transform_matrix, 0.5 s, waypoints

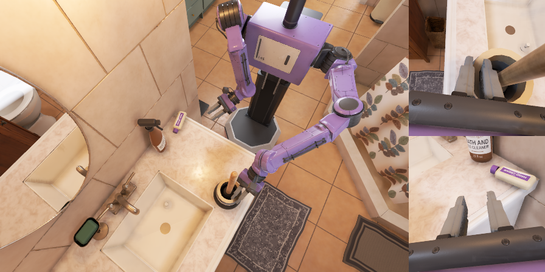R 486 -136 1054, 79 -45 -41, -50 -87 0, 32. L 781 169 1092, 74 -13 -66, -17 -99 1, 14. Camera 914 154 1958, -31 -26 -91, -54 84 -5
right matrix: 0.352 -0.497 0.793 0.486 -0.203 -0.868 -0.454 -0.136 0.913 -0.001 -0.407 1.054; gripper: 0.032
left matrix: 0.656 -0.170 0.736 0.781 -0.106 -0.985 -0.132 0.169 0.747 0.009 -0.664 1.092; gripper: 0.014

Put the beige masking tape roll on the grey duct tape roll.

right matrix: 0.353 -0.497 0.793 0.486 -0.203 -0.868 -0.454 -0.136 0.913 -0.001 -0.407 1.054; gripper: 0.033
left matrix: 0.658 -0.170 0.734 0.778 -0.113 -0.986 -0.127 0.170 0.745 0.001 -0.667 1.098; gripper: 0.029
